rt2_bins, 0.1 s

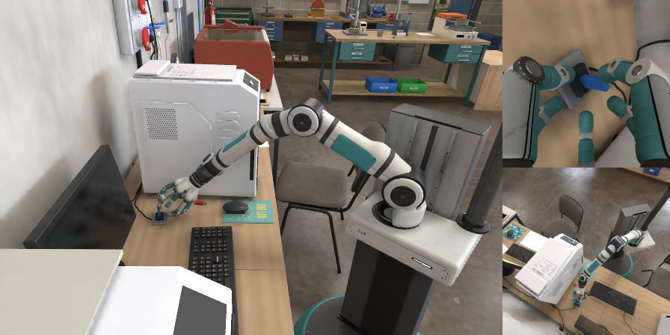R 446 -703 56, 62 -41 -67, -41 -90 18, 50, tips 0 -33 147, 32 -10 146, 20 27 147, -19 26 146, -34 -11 147. Camera 1026 278 859, -64 -60 -49, -69 72 2

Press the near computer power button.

0 124 131 134 128 128 128 175 128 128 128 128 128 128 128 128 128 128 128 128 129 128 127
